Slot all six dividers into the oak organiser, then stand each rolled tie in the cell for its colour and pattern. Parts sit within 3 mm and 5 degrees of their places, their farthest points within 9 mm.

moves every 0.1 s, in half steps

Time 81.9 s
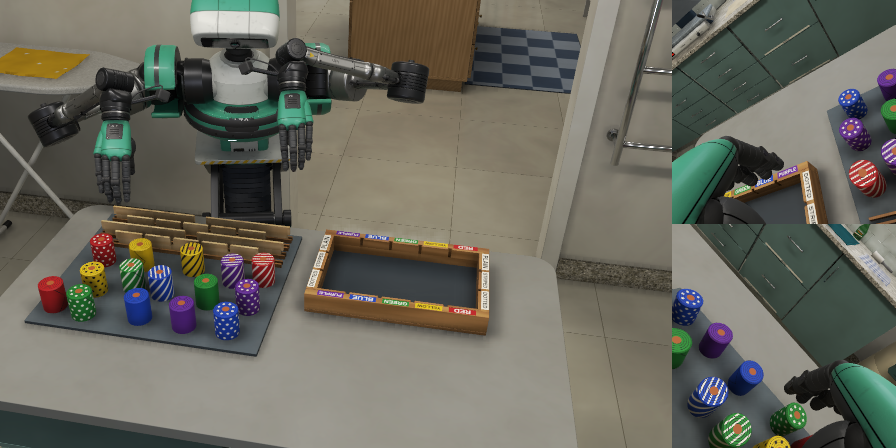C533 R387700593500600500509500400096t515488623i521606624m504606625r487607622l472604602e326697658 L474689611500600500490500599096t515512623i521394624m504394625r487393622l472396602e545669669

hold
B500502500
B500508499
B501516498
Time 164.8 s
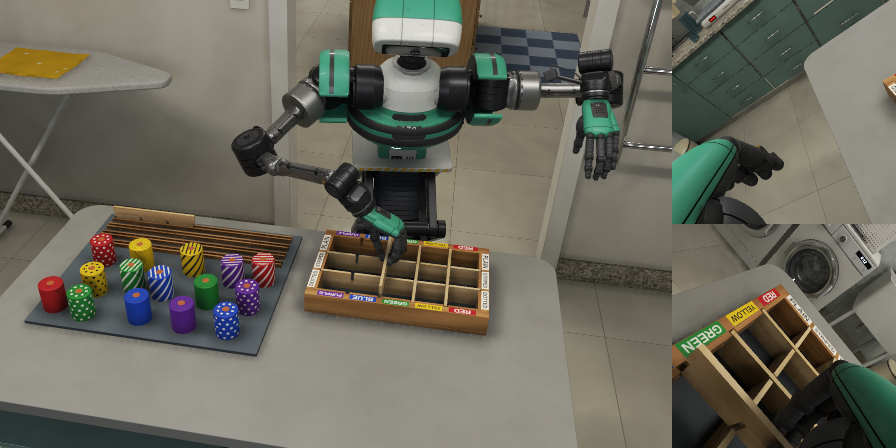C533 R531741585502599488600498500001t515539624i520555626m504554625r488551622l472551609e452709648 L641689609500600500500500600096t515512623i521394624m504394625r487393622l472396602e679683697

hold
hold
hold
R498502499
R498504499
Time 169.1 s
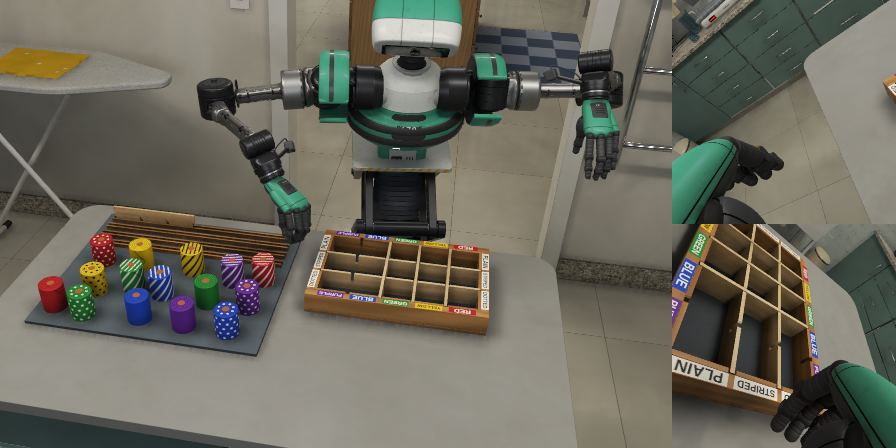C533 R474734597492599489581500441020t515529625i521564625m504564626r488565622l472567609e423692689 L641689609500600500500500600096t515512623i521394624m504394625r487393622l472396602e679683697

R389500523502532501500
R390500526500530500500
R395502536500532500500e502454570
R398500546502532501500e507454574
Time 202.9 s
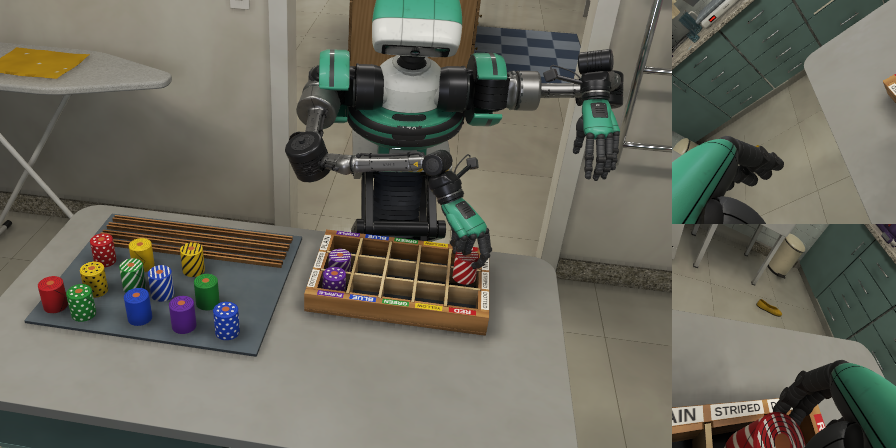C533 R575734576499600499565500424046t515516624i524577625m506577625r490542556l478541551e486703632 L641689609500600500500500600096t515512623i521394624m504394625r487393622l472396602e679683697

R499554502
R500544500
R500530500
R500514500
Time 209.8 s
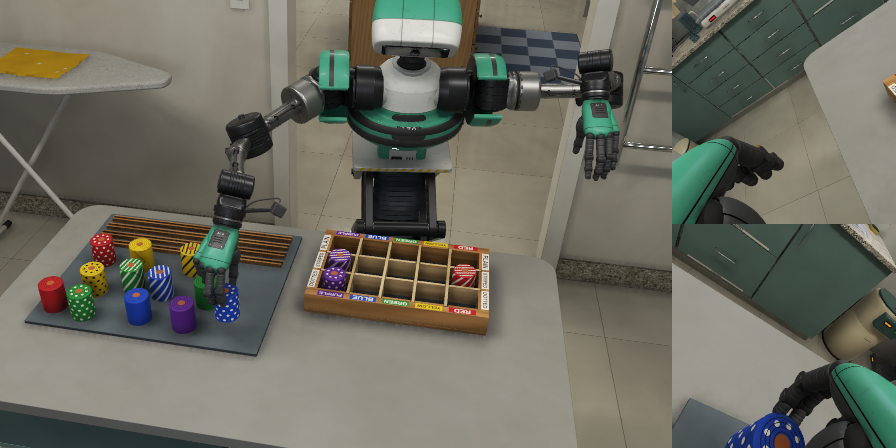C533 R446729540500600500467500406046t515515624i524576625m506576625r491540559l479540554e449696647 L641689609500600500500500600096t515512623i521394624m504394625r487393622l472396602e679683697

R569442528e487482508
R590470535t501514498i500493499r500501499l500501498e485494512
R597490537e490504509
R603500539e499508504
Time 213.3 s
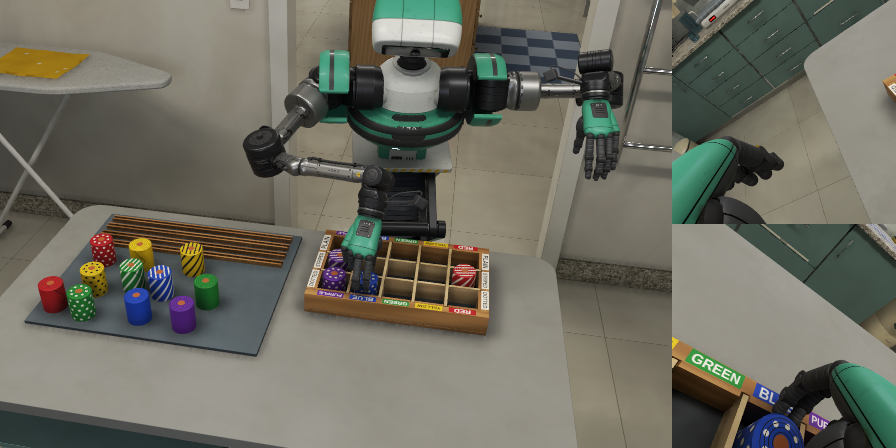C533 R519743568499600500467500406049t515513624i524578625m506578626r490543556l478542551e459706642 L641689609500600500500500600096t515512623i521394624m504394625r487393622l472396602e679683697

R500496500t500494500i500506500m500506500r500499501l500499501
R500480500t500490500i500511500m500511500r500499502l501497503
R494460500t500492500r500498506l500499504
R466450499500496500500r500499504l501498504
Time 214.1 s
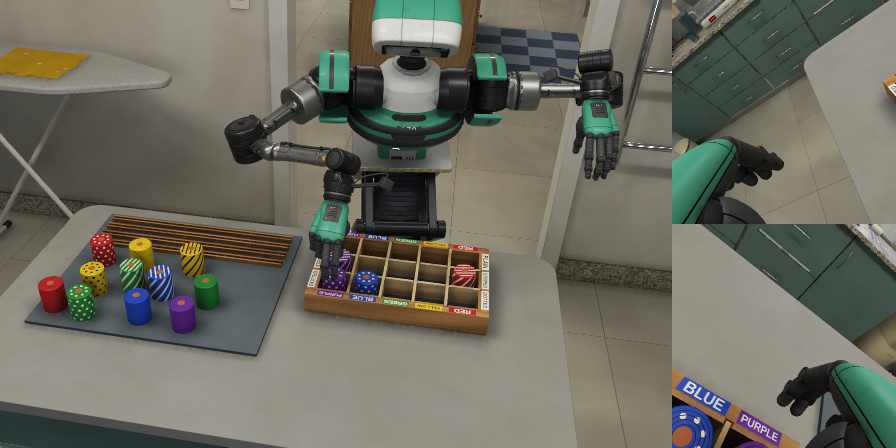C533 R499733567499600500476499403070t515504624i523589625m506589626r490540565l478539558e447701649 L641689609500600500500500600096t515512623i521394624m504394625r487393622l472396602e679683697

R394498496501484498500r500500502
R392500495500484500500
R392500495500484500500
R393500493500486500500
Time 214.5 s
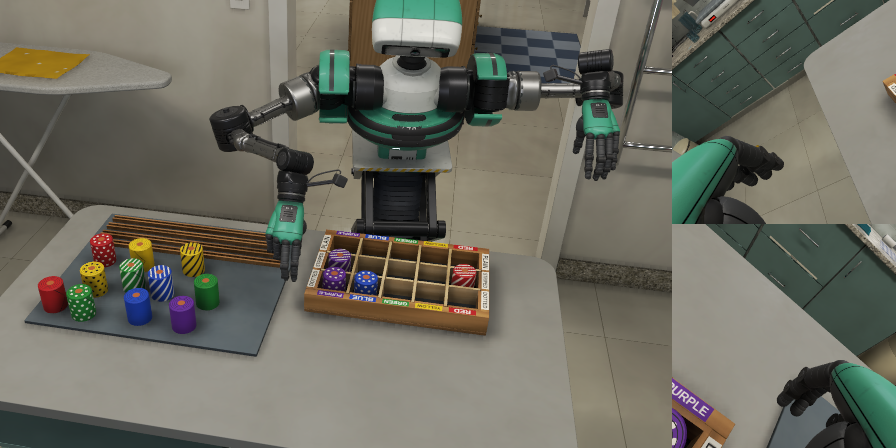C533 R476733566500600500488500401070t515504624i523589625m506589626r490540566l479539559e436699661 L641689609500600500500500600096t515512623i521394624m504394625r487393622l472396602e679683697

R394500496500486500500
R394500496500486500500e475484538
R394500496500484500500
R393498493500484500500
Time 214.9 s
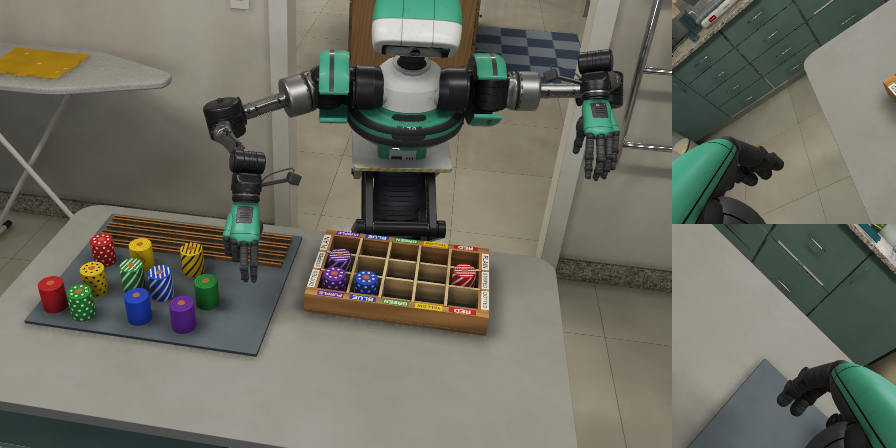C533 R454733564500600500499500400070t515504624i523589625m506589626r490540566l479539559e431697669 L641689609500600500500500600096t515512623i521394624m504394625r487393622l472396602e679683697

R394500494500486500500
R400502496500486500500
R412506498500488500500
R439516498498492499500
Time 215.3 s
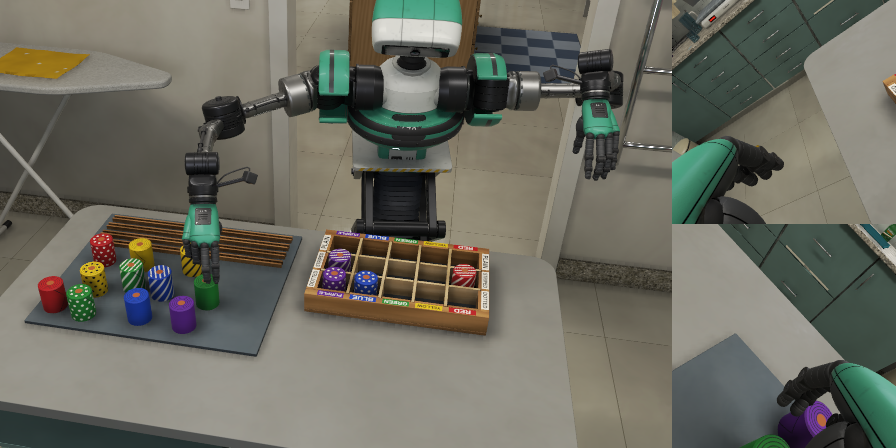C533 R434734563500600500508500400070t515504624i523589625m506589626r490540566l479539559e430696670 L641689609500600500500500600096t515512623i521394624m504394625r487393622l472396602e679683697

R466528499500494500500
R485522499
hold
hold
hold
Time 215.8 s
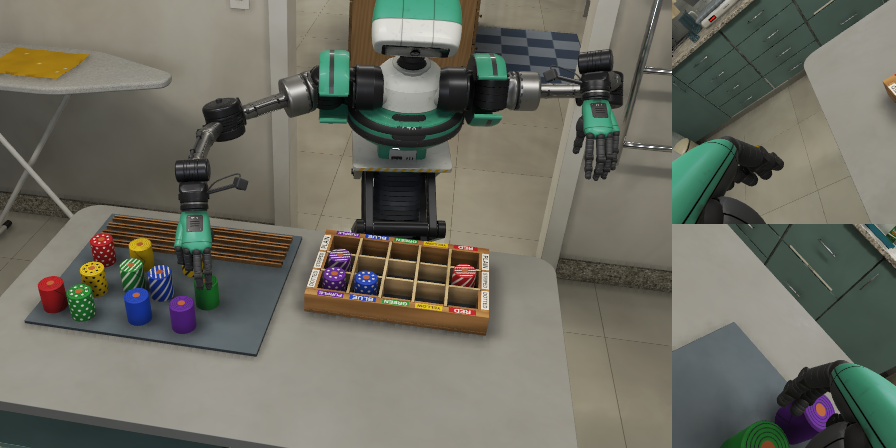C533 R431737563500600500510500401070t515504624i523589625m506589626r490540566l479539559e430697670 L641689609500600500500500600096t515512623i521394624m504394625r487393622l472396602e679683697

R500512500t500505500i500496500m500495500
R498526499
R500532500t500505500i500496500m500495500
R500524500t500505500i500495500m500495500
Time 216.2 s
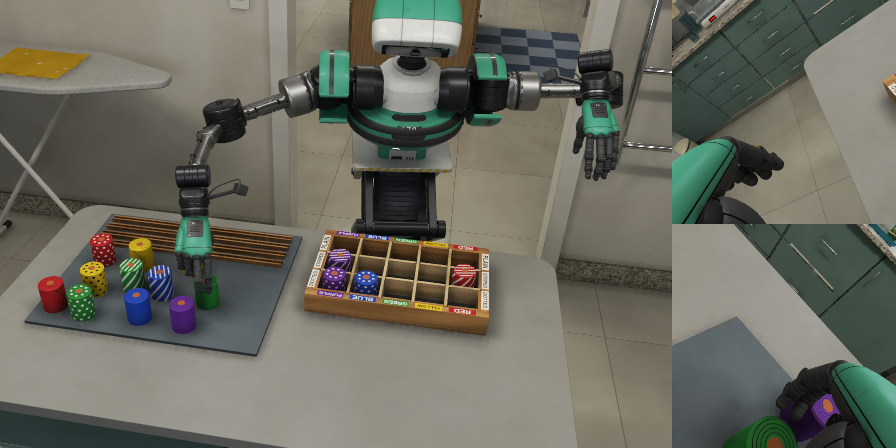C533 R431742563500600500510500401062t515508624i523586625m506585626r490540566l479539559e430699670 L641689609500600500500500600096t515512623i521394624m504394625r487393622l472396602e679683697

R499514502t500504500m500495500
Rt500504500i500495500m500495500
Rt500504500i500495500m500495500
Rt500504500i500495500m500495500
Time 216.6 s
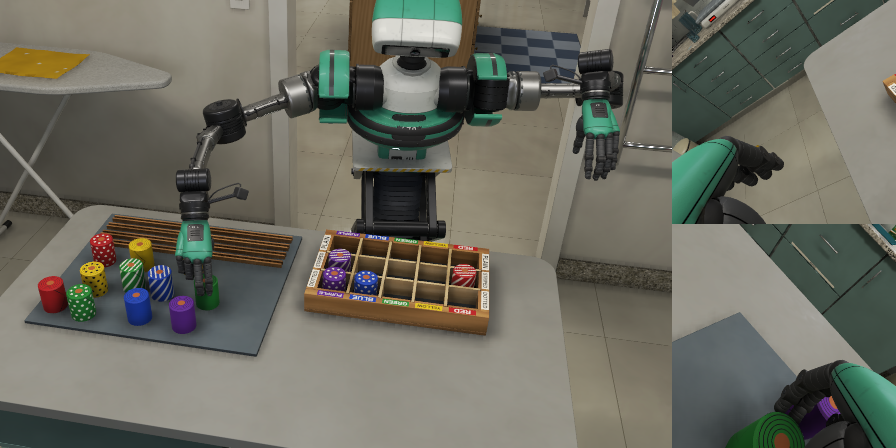C533 R431743563500600500510500401052t515513624i523580626m506579626r490540566l479539559e430699671 L641689609500600500500500600096t515512623i521394624m504394625r487393622l472396602e679683697

Rt500504500i500495500m500495500
Rt500499500i500495500m500499500
Rt499500500i500499500m500499500
Rt500506500i500499500m500497499r500501499
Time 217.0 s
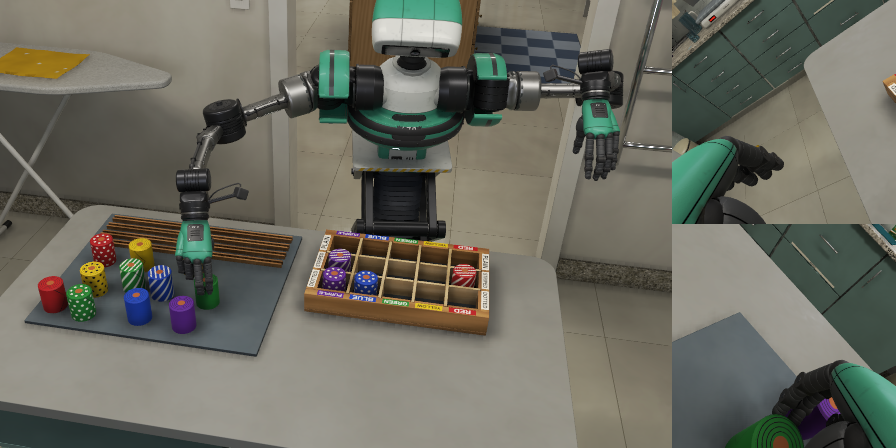C533 R431743563500600500510500401049t515513624i523576626m506577626r490540566l479539559e430699671 L641689609500600500500500600096t515512623i521394624m504394625r487393622l472396602e679683697

Rt501512498i500497499m500494498r500500497l500501498
Rt501515498i500495499m500493498l501500497
R500496500i500494499r500500497l501500497
R500490500i499493499m500492498r500500497l501500497
R500472500
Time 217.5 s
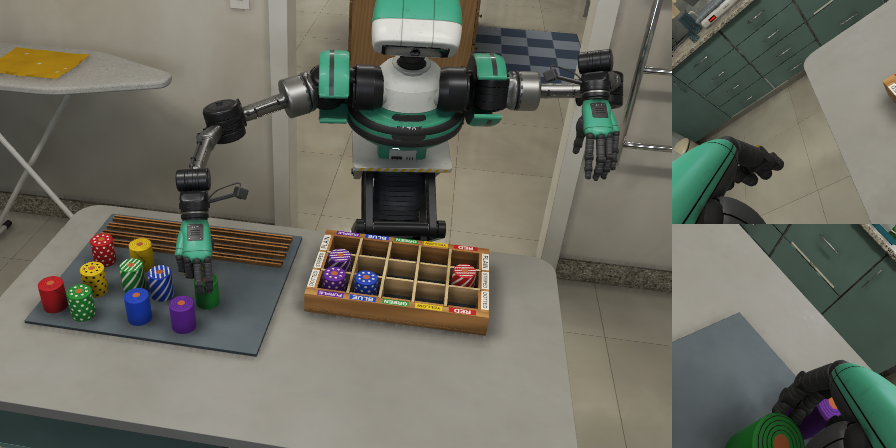C533 R431743563500600500510500401046t515515624i524576625m506576625r491540562l480539556e430699671 L641689609500600500500500600096t515512623i521394624m504394625r487393622l472396602e679683697

R502450501t501513498r499500497l500500498
R506420502r499500497l500500498e499474497
R515406505
R544418515r500501497l500501498
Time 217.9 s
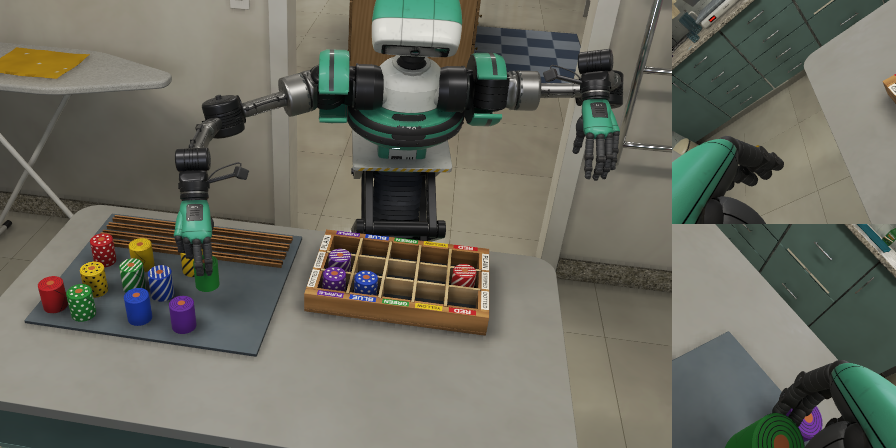C533 R431731563500600500510500400045t515515624i524576625m506576625r490540560l479539554e430694670 L641689609500600500500500600096t515512623i521394624m504394625r487393622l472396602e679683697

R576446524
R595472530
R604490535500500500500r500501499l500501499
R606500536
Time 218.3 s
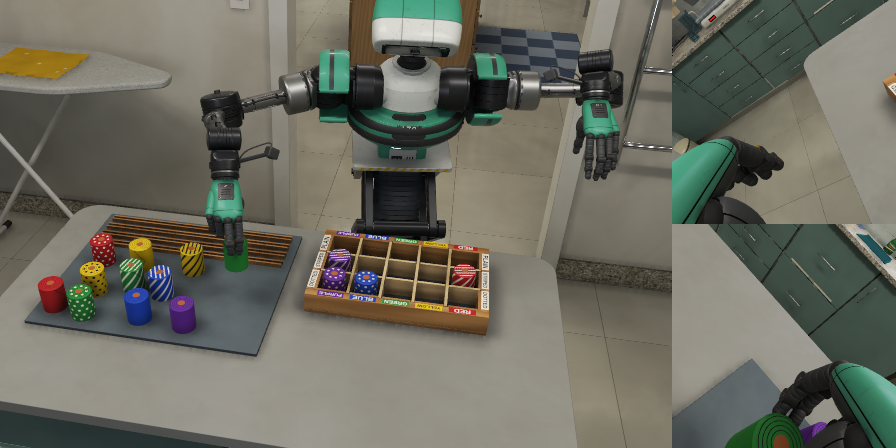C533 R450721570500600500510500400045t515515624i524576625m506576625r490541557l479540552e428693673 L641689609500600500500500600096t515512623i521394624m504394625r487393622l472396602e679683697

R607500534
R607500534r500501499l500501499
R607500534e504496489
R606498536e509498480
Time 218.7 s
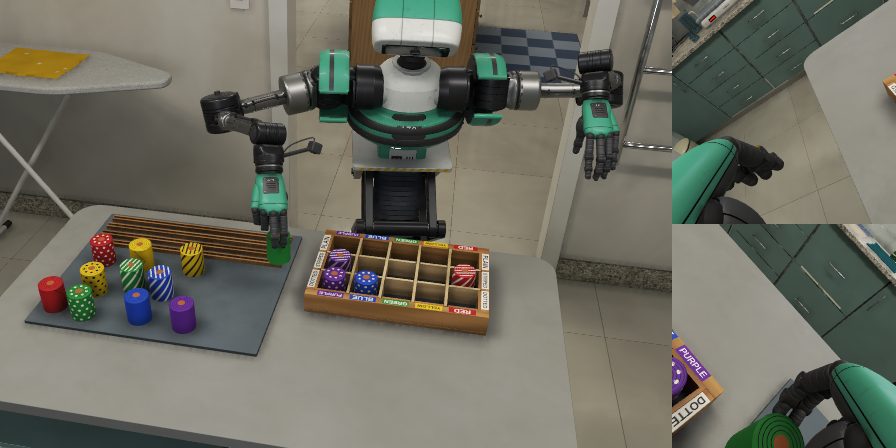C533 R473721577500600500510500400045t515515624i524576625m506576625r490542556l478542551e429693672 L641689609500600500500500600096t515512623i521394624m504394625r487393622l472396602e679683697

R606498536r499502499e514506471
R607498534e521508463
R607500534
R607496534
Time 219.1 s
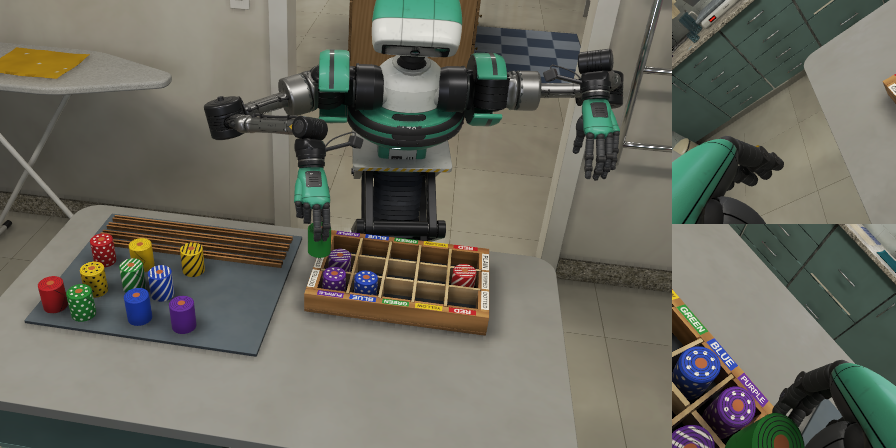C533 R496721584500600500510500400045t515515624i524576625m506576625r490543556l478542550e433695665 L641689609500600500500500600096t515512623i521394624m504394625r487393622l472396602e679683697

R606500536
R607498534
R607500534e553504438
R606500536e559500438
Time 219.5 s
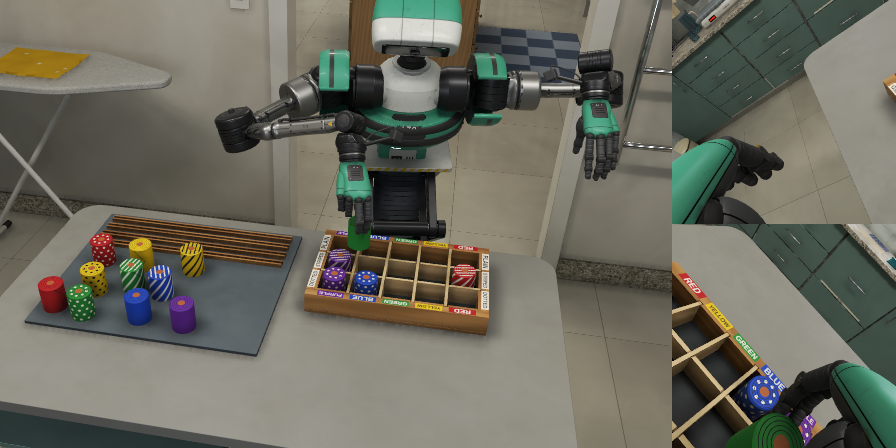C533 R518721592500600500510500400045t515515624i524576625m506576625r490543555l478542550e442697653 L641689609500600500500500600096t515512623i521394624m504394625r487393622l472396602e679683697

R604500535
R603508533
R593520530
R563536521
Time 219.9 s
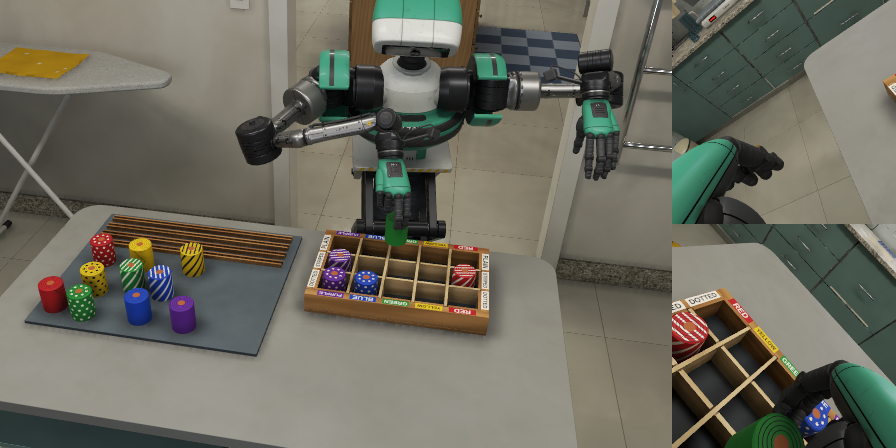C533 R540723599500600500510500400045t515515624i524576625m506576625r490543555l478542550e457698641 L641689609500600500500500600096t515512623i521394624m504394625r487393622l472396602e679683697

R528542510
R507530504
hold
hold
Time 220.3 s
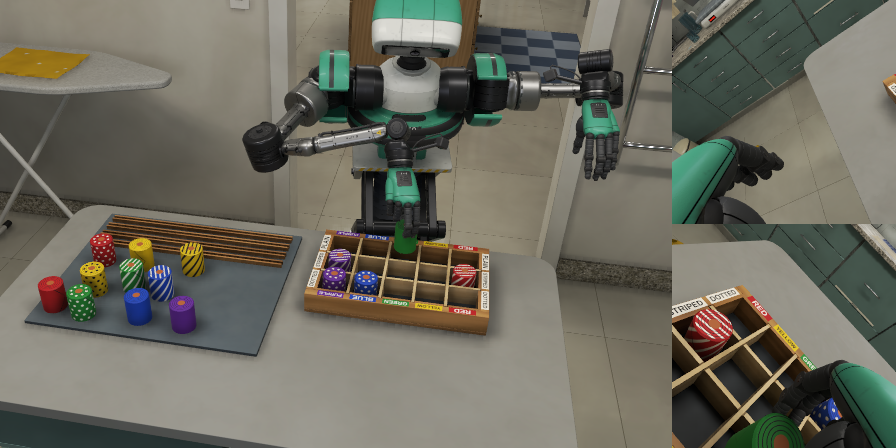C533 R543729600500600500510500400045t515515624i524576625m506576625r490543555l478542550e459701640 L641689609500600500500500600096t515512623i521394624m504394625r487393622l472396602e679683697

hold
R499518497
R499540497e496510505
R498554499
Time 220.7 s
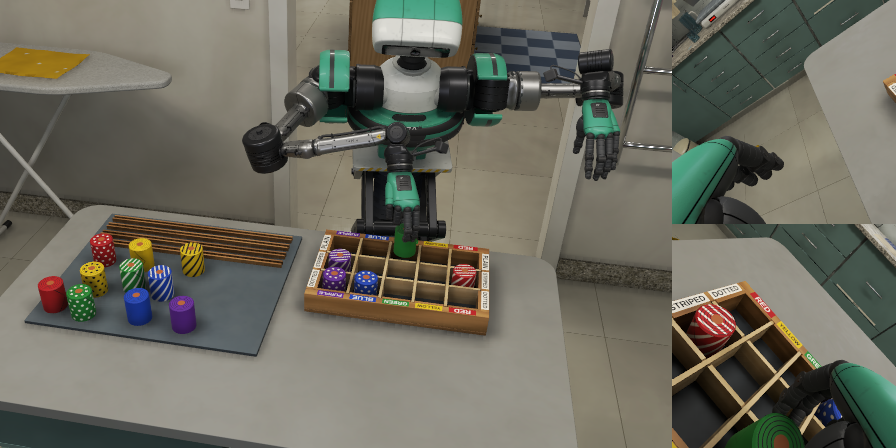C533 R543733600500600500510500400045t515515624i524576625m506576625r490543555l478542550e458703641 L641689609500600500500500600096t515512623i521394624m504394625r487393622l472396602e679683697

R500554500499500502500
R500544500
R500530500500500500500
R499516502
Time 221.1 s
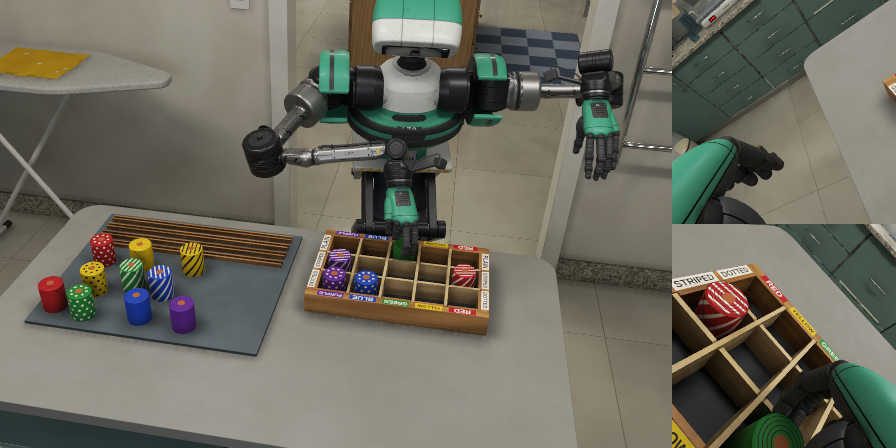C533 R543743600499600500510500401045t515515624i524576625m506576625r490543555l478542550e458706642 L641689609500600500500500600096t515512623i521394624m504394625r487393622l472396602e679683697

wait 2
R500500500t500510499i500495499m500495499
R500498500t500503500i500498500m500498500
Rt500499500i500501500m500501500
Rt500499500i500502500m500501500
Rt500498500i500502500m500502500
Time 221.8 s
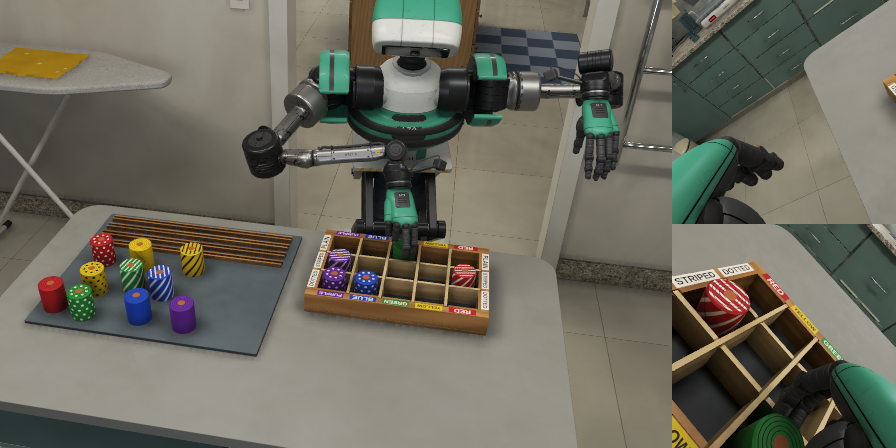C533 R543743600500600500510500401049t515513624i524577625m506577625r490543555l478542550e458707643 L641689609500600500500500600096t515512623i521394624m504394625r487393622l472396602e679683697

R500496500t500498500i500503500m500502500
R500478500t500495500i500506500m500507500r500499501l500499501
R492458499t500491500i500511500m500511500r500499502l501497503
R464450494m500510500r500498506l500499504
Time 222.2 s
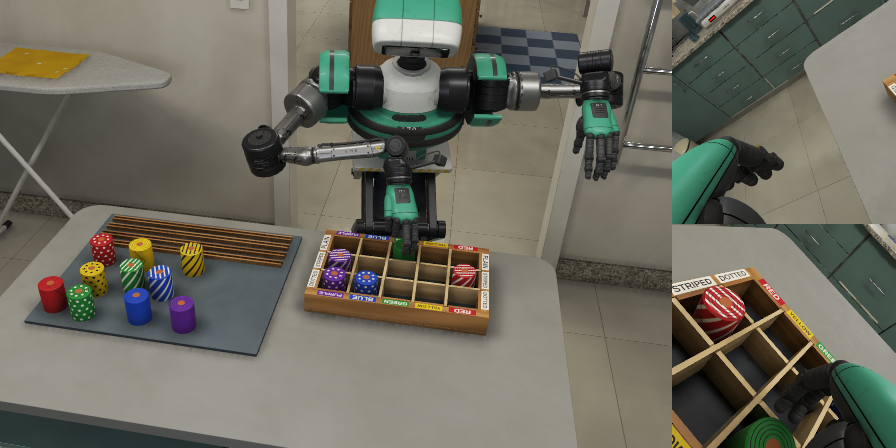C533 R543739599500600500510500401060t515509624i524583625m506584626r490542556l478541551e458705642 L641689609500600500500500600096t515512623i521394624m504394625r487393622l472396602e679683697

R432456488t500495500r500499504l501498505e447472531
R408472484r500498507l501499505e428474550
R396488484l501499504
R391500484r500499504l500501503
